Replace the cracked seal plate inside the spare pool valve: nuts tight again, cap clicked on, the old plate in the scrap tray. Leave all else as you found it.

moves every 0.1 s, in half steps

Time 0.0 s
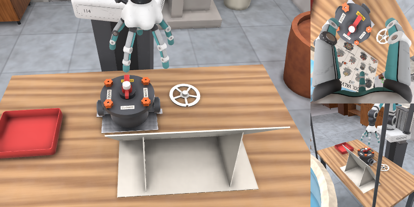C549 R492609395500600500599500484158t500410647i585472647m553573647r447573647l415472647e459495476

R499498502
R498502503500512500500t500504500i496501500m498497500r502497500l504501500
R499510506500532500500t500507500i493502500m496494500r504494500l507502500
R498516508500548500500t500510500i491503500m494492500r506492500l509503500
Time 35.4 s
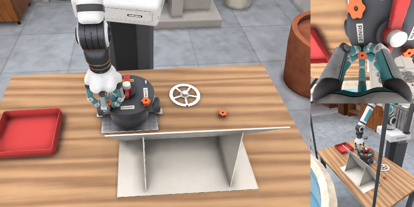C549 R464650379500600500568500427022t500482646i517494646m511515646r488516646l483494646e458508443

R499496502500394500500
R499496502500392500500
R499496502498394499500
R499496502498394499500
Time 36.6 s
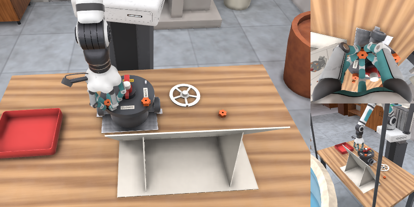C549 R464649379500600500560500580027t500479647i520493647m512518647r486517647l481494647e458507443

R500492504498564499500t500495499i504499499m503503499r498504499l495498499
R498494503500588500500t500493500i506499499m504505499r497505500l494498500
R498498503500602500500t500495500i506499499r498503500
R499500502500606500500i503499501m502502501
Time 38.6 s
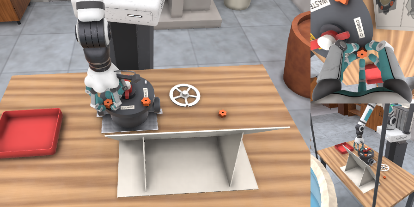C549 R464648379500600500410500457037t500474646i525491647m515522646r484521646l475492646e458507444

R499498502500606500500
R499500502500606500500
R499502502500606500500
R498504503500596500500t500503500i497501500m499498500r502498500l503501500
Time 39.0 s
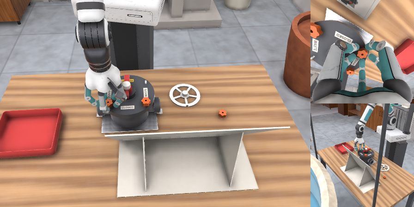C549 R464649379500600500409500542037t500474646i525491647m515522646r484521646l475492646e458507443

R499502502498578499500t500506500i493503500m497495500r504495500l506502500
R499502502498552499500t500509500i490504500m495492500r506492500l509503500
R497500501500524500500t500504500i495502500m496494500r503496500l505501500
Rt500504500i499500499r500499500l505502500
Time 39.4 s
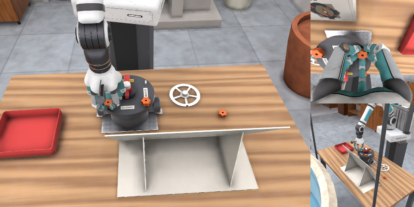C549 R464649379500600500433500575025t500480647i519493648m512517647r488517647l480494647e458507443

Rt500503498i492503496m496496497r504494496l507502496
Rt500512494i481507490m490487491r511485490l518506490
R498498503500486500500t500518489i472510482m484478482r517477482l527508481
R498498503498464499500t500520488i471511479m483477480r518475480l529508479
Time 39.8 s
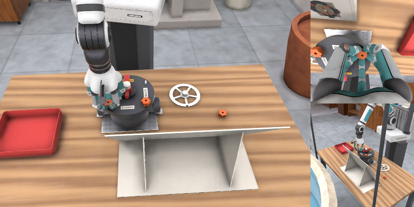C549 R464649379500600500431500572022t500482646i518494647m511516646r488515646l481495647e458508443

R498498503498436499500t500519488m484477481r519477480
R498496503500412500500i472510480l528509480
R499496502500398500500m485477482r520478481
R499496502500394500500
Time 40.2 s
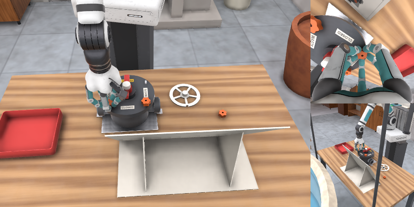C549 R464650379500600500401500512021t500482646i517493646m511515646r488515646l482495646e458507443

R498496503500394500500
R499496502500394500500
R497496501500394500500
R497496501498394499500i473512481
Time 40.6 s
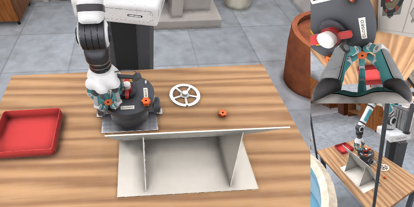C549 R464650379500600500421500439021t500482646i517493646m511515646r488515646l482495646e458508443

R497496501498394499500
R497496501500394500500
R497496501499392502500
R497496501499392502500
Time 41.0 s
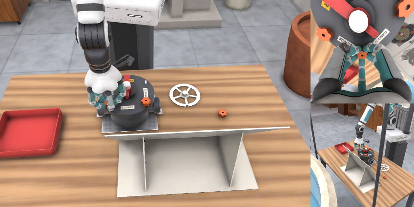C549 R464650379500600500487500401021t500482646i517493646m511515646r488515646l482495646e458507443

R497496501500394500500
R498496499500394500500
R500496500498394499500r520479481l528508480
R500496500498394499500
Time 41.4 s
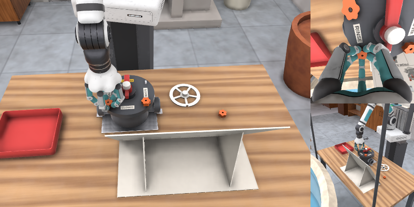C549 R464649379500600500561500420021t500482646i517493646m511515646r488515646l482494646e458507443

R500496500500394500500
R500496500499394502500
R500496500498394499500
R500496500498394499500
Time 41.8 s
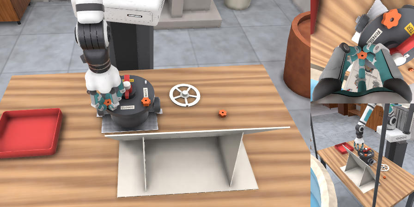C549 R464649379501600500599499486021t500482646i517493646m511515646r488515646l482494646e458507443

R500496500500392500500
R500496500499392502500
R501496503498394499500
R501496503498404499500t500510495i485507492m491488492r511489492l515504492
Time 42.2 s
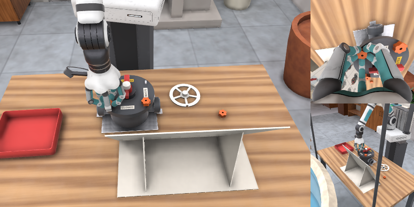C549 R464649379500600500580500559021t500482646i517493646m511515646r488515646l482494646e458507443

R501496503500422500500t500501500i499500500m499500500r500499500l501500500
R501496503500448500500t500499500i501500500m500501500r499500500l499500500
R499494502500476500500r500500499
R499494502500506500500t500500499i500500499m500500499r500501499l500500499
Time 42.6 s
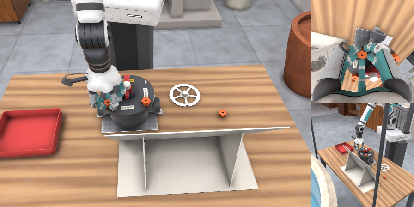C549 R464649379500600500558500581026t500480646i520493647m512517647r486516647l480494647e458507443

R499492502498536499500t500500499i500500499m501500499l500500499
R499492502498566499500t500496499i504499499m503503499r498504500l496498499
R498494503500590500500t500493500i506499499m503505500l495498500
R499498502500602500500m503505500r498504500
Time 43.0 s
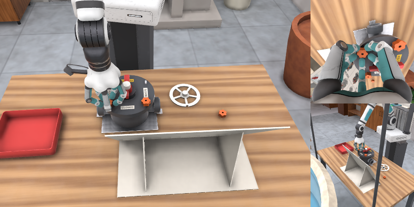C549 R464648379500600500591500541034t500475646i524492646m515520646r485519646l477492646e458507444

R499500502500604500500t500497501i503500500m501502501r499502500
R498500503501606498500
R498498503501606498500
R498498503500606500500i499500500
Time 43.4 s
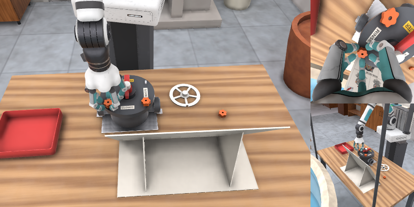C549 R464648379500600500594500465037t500473646i526492646m516522647r484521646l475492646e458507444

R499498502500606500500
R499498502500606500500
R499498502500606500500
R499498502500606500500
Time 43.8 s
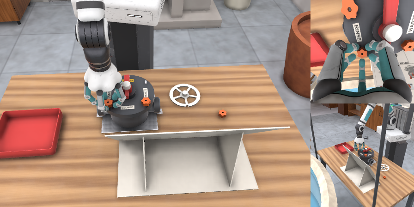C549 R464648379500600500542500409037t500473646i525492646m516522647r484521646l475492646e458507444

R498498503500606500500
R498498503498606499500
R498498503498606499500
R499498502501606498500
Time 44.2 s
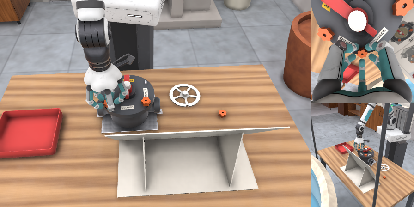C549 R464648379500600500466500406037t500473646i525492646m516522647r484521646l475492646e458507444

R499498502501606498500
R499500502500606500500
R498500503500606500500
R499498502500606500500
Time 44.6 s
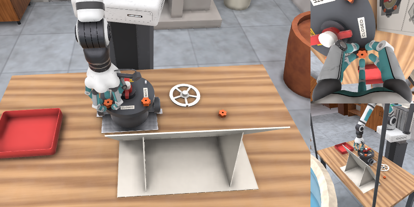C549 R464648379500600500410500457037t500473646i525492646m516522647r484521646l475492646e458507444

R499498502500606500500
R499498502500606500500
R498500503498606499500
R498502503498606499500
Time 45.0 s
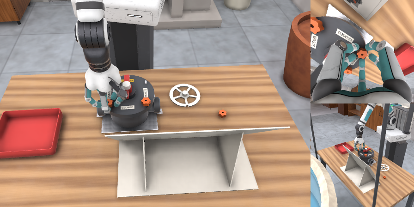C549 R464649379500600500406500533037t500473646i525492646m516522647r484521646l475492646e458507444

R498502503500596500500t500503500i497501500m498497500r502498500l503501500
R497502501500578500500t500507500i494502500m496494500r504496500l506502500
R500502500500552500500t500510500i491503500m494492500r506493500l509503500
R499500502500524500500t500505500i496502500m497495500r503497500l504501500
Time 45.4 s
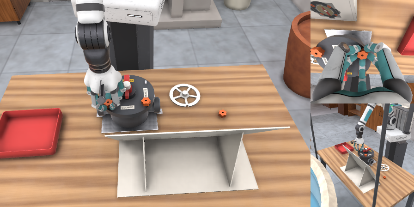C549 R464649379500600500433500574025t500481647i520493647m513517648r488517647l480494647e458507443

Rt500503500i495502500m499499499r503496500l500500499
Rt500507496i490503494m492490493r506491494l511503494
Rt500515491i479507487m486481486r512483487l522507487
Rt500521487i472509480m481475480r517476480l529509481
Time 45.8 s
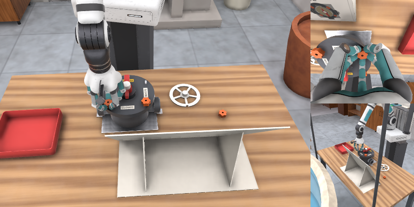C549 R464650379500600500433500575022t500482646i518494646m512515646r489516646l482494646e458507443

R499498502500496500500i473509481r516477481
R499498502500476500500
R499496502500450500500m481477481l526510482
R498496503500422500500i474507482l526511482
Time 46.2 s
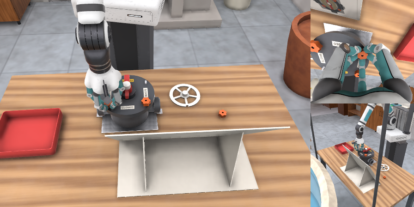C549 R464650379500600500417500556021t500482646i518495646m512515646r489515646l482493646e458508443

R498496503498404499500
R498496503498396499500
R499496502500394500500
R499496502500394500500
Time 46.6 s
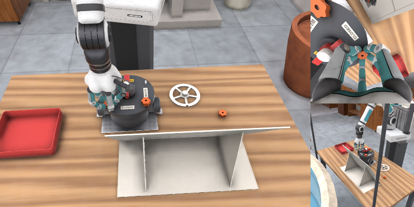C549 R464650379500600500401500483021t500482646i518495646m512515646r489515646l482493646e458507443

R497496501500394500500
R497496501500394500500
R499496502500392500500i473507482r517478482l525512482
R497496501498394499500
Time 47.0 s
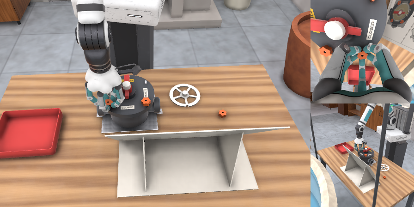C549 R464649379500600500442500418021t500482646i518495646m512515646r489515646l482493646e458508443

R497496501498394499500
R499496502500394500500
R499496502499394502500
R500496500500394500500
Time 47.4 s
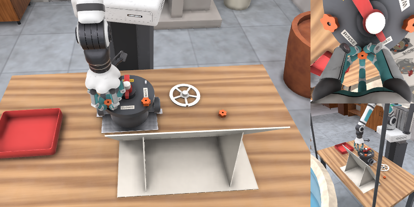C549 R464649379500600500516500401021t500482646i518494646m512515646r489515646l482494646e458507443

R500496500500392500500
R498496499498394499500
R499496502498394499500
R500496500500394500500i473506482m480478481
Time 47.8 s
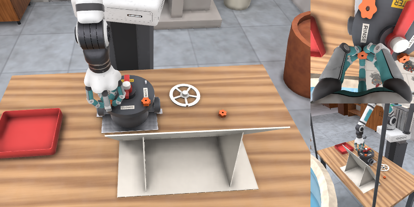C549 R464649379500600500581500441021t500482646i518494646m512515646r489515646l482494646e458507443

R500496500499394502500
R500496500498394499500
R499496502498394499500
R499496502500394500500
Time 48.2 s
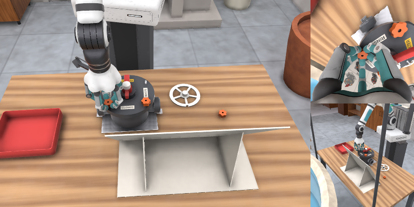C549 R464649379500600500600500505021t500482646i518494646m512515646r489515646l482494646e458507443

R500496500499392502500
R499496502500396500500t500515491i479505487m484483487r513483487l520509488
R501496503500412500500t500505497i492502496m494494496r505494496l507503496
R501496503500434500500t500499500i500499500m500500499r499500500l499500500
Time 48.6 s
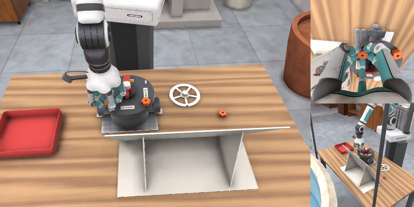C549 R464649379500600500566500575023t500481646i519494646m512515647r489516646l481493646e458507443

R499494502498462499500m500501500
R499494502498490499500i500500499r500501500
R499492502500524500500t500500499i500500499m500500499r500501499l500500499
R499492502500552500500t500498499i502499499m501502499r499502499l498500499
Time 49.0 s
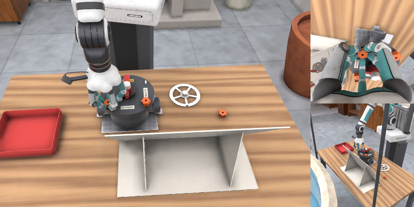C549 R464648379500600500567500574027t500480646i521493646m514517647r488517646l480493646e458507443

R498494503500578500500t500494500i505498500m503505499r497504500l494498500
R498496503500596500500t500493500i505498500r497504501l495499501
R498498503501604498500t500495500
R499500502501606498500t500499500i501500500m500501500
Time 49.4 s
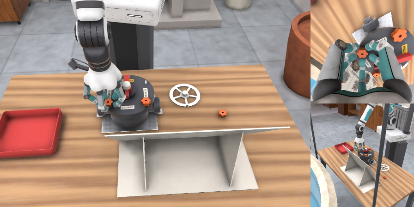C549 R464648379500600500599500513037t500473646i525491646m516522646r485521646l475492646e458507444

R499500502500606500500
R499498502500606500500
R498498503500606500500
R498498503500606500500
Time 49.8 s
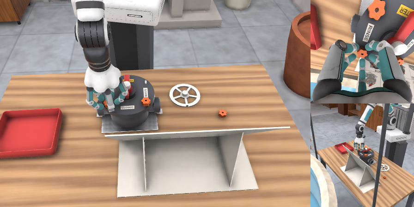C549 R464648379500600500580500440037t500474646i525492646m516522646r485521646l475492646e458507444

R498498503500606500500
R499498502500606500500
R499498502500606500500
R499498502498606499500
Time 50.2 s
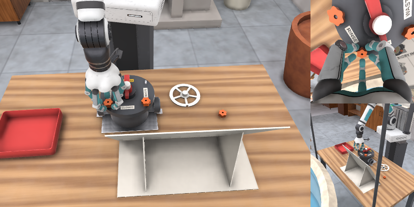C549 R464648379500600500514500401037t500474646i525492646m516522646r485521646l475492646e458507444

R498498503498606499500
R498498503501606498500
R499500502501606498500
R497500501500606500500
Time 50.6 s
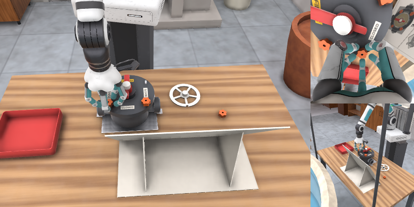C549 R464648379500600500440500420037t500474646i525492646m516522646r485521646l475492646e458507444

R499498502500606500500
R499498502500606500500
R498498503500606500500
R498498503500606500500
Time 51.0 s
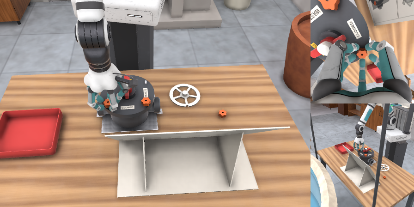C549 R464648379500600500403500476037t500474646i525492646m516522646r485521646l475492646e458507444

R499498502498606499500
R499500502498606499500
R498504503500602500500t500501500r501499500l501500500
R498504503500588500500t500504500i496501500m498497500r503496500l505501500
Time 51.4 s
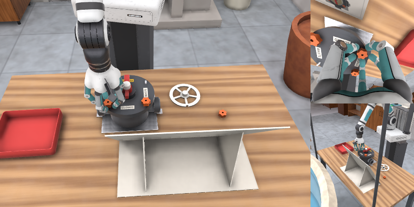C549 R464649379500600500418500557036t500474646i525492646m516521646r485521646l476492646e458507443

R499502502500568500500t500508500i493502500m496494500r505493500l508502500
R499500502500538500500t500510500i490503500m494492500r503496500l505502500
Rt500504500i496501500m498497500r503496500l505502500
Rt500501500i499500500r501498500l501501500
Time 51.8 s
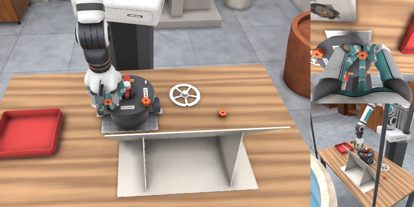C549 R464649379500600500434500575026t500480647i519494647m513518647r488517647l481494647e458507443

Rt500508495i490503494m493490494r507489493l512503494
R499500502500496500500t500516491i479507487m487482487r513480486l522507486
R499500502500474500500t500522486i472509480m482476480r517475479l528509479
R497498501500448500500t500521487i473509481m483477481r517476480l527509481
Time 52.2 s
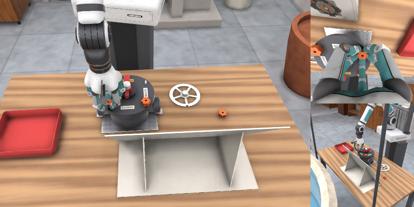C549 R464650379500600500428500570022t500482646i518495646m511517646r489515646l483494646e458508443

R497496501498422499500t500520488l526510482
R499496502498404499500m486476482r517477481
R497496501500396500500i474507482
R497496501500394500500
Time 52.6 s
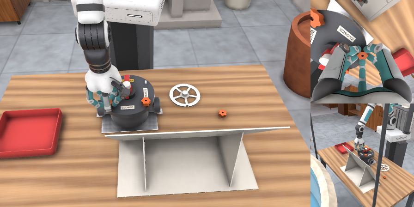C549 R464650379500600500400500502022t500482646i518495646m511517646r489515646l483494646e458508443

R497496501500394500500
R497496501498394499500
R499496502498394499500m486476482l525511482
R500496500500394500500
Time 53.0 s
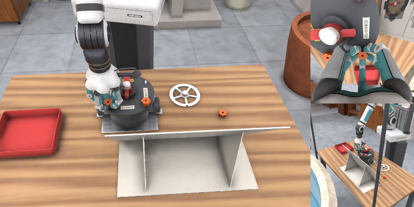C549 R464650379500600500427500431022t500482646i518495646m511517646r490515646l483494646e458507443

R500496500499394502500
R500496500498394499500
R500496500498394499500
R500496500500394500500
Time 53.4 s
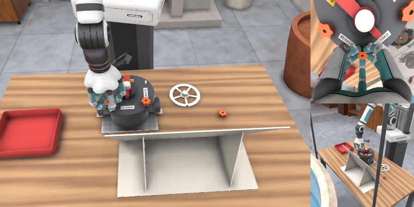C549 R464649379500600500497500400022t500482646i518494646m511516646r490515646l483494646e458507443

R500496500499394502500
R500496500500394500500
R499496502500394500500
R499496502500394500500
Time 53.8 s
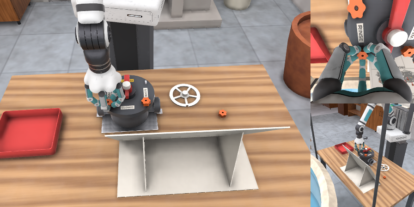C549 R464649379500600500561500420022t500482646i518494646m511516646r490515646l483494646e458507443

R501496503498394499500
R501496503498394499500m487475482l525512482
R499496502500394500500
R501496503500392500500
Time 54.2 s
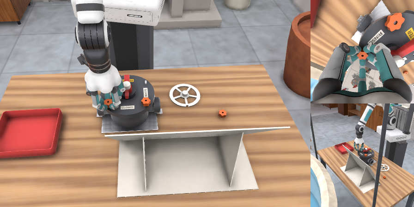C549 R464649379500600500600500496022t500482646i518494646m512516646r490515646l483494646e458507443

R501496503500392500500
R501496503500394500500
R499496502500398500500
R498494503500412500500i473509482m485476482r514476482l524510483
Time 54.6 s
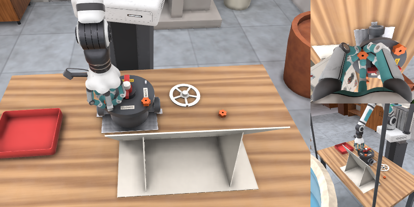C549 R464649379500600500575500566022t500482646i518493646m513516646r491516646l484495645e458507443

R498492503500434500500
R498492503500462500500
hold
hold
